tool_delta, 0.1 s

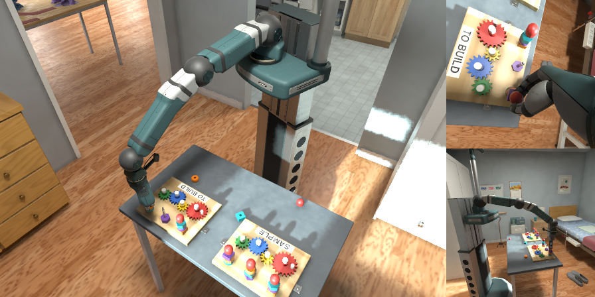R -306 920 748, -27 80 54, 36 60 -72, 25, tips 14 25 125, 21 66 126, 4 64 125. Base. Camera 1020, -1 67 74, 100 2 0

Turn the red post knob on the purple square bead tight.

R499500500498531546485t504513497i500492498m500496499 B500500500
